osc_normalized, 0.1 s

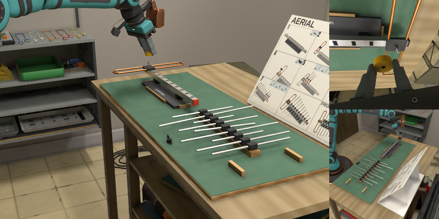R 770 379 136, 42 11 -90, -25 97 0, 30. Base. Camera 145 -1099 502, 39 85 -35, 91 -42 -3

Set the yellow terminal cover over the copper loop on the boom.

[0.011, 0.035, -0.024, -0.007, -0.012, 0.023, 1.00, 0.000, 0.000, 0.000]
